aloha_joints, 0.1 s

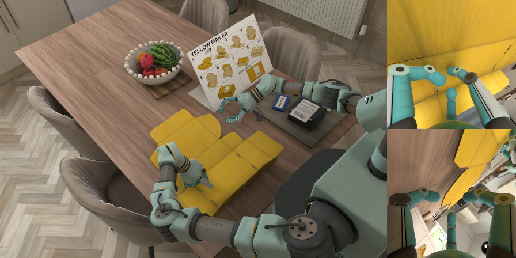R joints 56 31 -64 48 -68 61 65, 663 -151 60, 33 81 -48, -4 52 85, 48, tips 0 -32 132, 27 16 132, -28 16 132. L joints 66 28 -83 70 -106 91 -52, 505 111 17, -27 -40 -88, 53 -82 21, 10, tips 0 -1 145, 17 -10 109, -16 -10 108. Torso joints 361. Base. Camera -47 526 1127, 54 -38 -75, -66 -75 -9
[1.144, 0.497, -1.441, 1.215, -1.855, 1.588, -0.904, 0.07, 0.000, -0.001, 0.145, 0.017, -0.010, 0.109, -0.016, -0.010, 0.108, 0.982, 0.540, -1.121, 0.844, -1.193, 1.061, 1.134, 0.34, 0.000, -0.032, 0.132, 0.027, 0.016, 0.132, -0.028, 0.016, 0.132, 0.361, 0.000, 0.000, 0.000]

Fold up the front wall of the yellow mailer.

[1.122, 0.484, -1.449, 1.189, -1.866, 1.568, -0.909, 0.13, 0.000, 0.014, 0.153, 0.016, -0.010, 0.108, -0.016, -0.010, 0.108, 0.973, 0.516, -1.118, 0.810, -1.189, 1.057, 1.111, 0.34, 0.000, -0.032, 0.132, 0.027, 0.016, 0.133, -0.028, 0.016, 0.132, 0.360, 0.000, 0.000, 0.000]
